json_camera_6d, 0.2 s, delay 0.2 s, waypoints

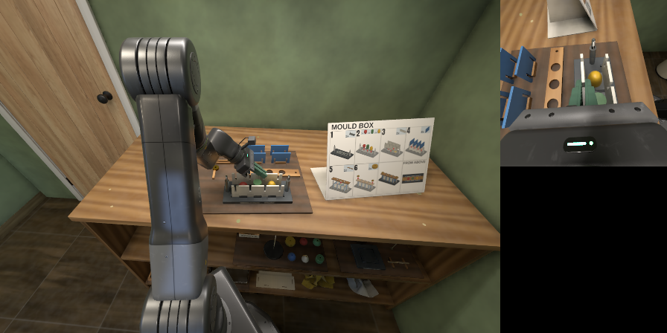R 52 28 783, 73 51 46, 1 66 -75, 5. Base. Head -34 42. Camera 1489, 0 -74 -67
{"arm": {"position": [0.052, 0.028, 0.783], "rotation": [0.687, -0.549, -0.477, 0.013, 0.665, -0.747], "gripper": 0.005}, "base": [0.000, 0.000, 0.000], "head": [-0.601, 0.731]}

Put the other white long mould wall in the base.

{"arm": {"position": [0.053, 0.029, 0.785], "rotation": [0.687, -0.548, -0.477, 0.012, 0.665, -0.747], "gripper": 0.000}, "base": [0.000, 0.000, 0.000], "head": [-0.602, 0.731]}
